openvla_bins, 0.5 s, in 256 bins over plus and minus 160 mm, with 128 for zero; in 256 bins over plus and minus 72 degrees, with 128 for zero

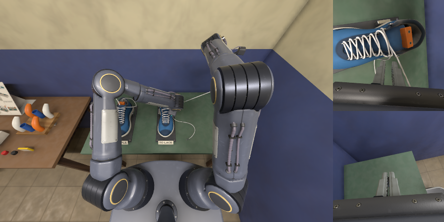R 326 -146 578, 63 52 57, -14 80 -58, 3. L 42 -11 781, -5 14 99, 29 -95 15, 13. Base. Head 0 54. Camera 802, 0 -59 -81

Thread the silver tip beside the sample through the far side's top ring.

128 128 128 128 128 128 0 127 130 150 128 128 128 30 128 128 128 128 128
